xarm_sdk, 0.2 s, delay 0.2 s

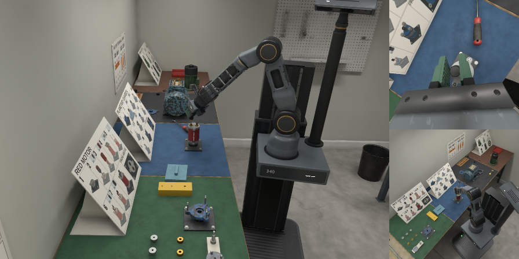R -79 -457 189, -43 -51 -75, -77 64 0, 20. Base. Camera 1385 -215 840, -88 -13 -45, -16 99 4
arm.set_servo_cartesian([-78.6, -456.8, 188.7, 180.0, -41.6, -129.9])
arm.set_gripper_position(182)
base.move(0.0, 0.0, 0.0)

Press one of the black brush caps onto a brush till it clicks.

arm.set_servo_cartesian([-76.7, -456.9, 180.3, 180.1, -41.6, -129.7])
arm.set_gripper_position(0)
